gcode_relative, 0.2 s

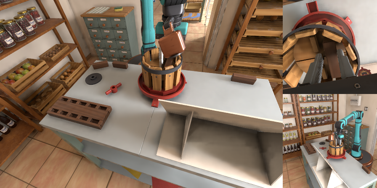R 676 19 186, -1 0 -100, 40 92 -1, 30. Camera 1179 -123 508, -68 0 -74, 11 99 -10

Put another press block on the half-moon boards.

G91 G1 X-21.3 Y-20.2 Z19.2 A0.4 B-0.6 C8.3 S29.7
